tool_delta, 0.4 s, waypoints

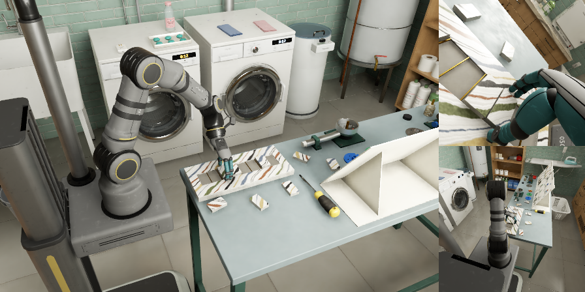R 12 788 897, -3 100 -1, 35 0 -94, 65, tips 12 0 104, 18 78 105, 4 78 105. Base. Camera 823, 0 61 79, 100 1 0

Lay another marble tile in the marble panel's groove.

R491513472500501518512t500495500i500505500m500506500
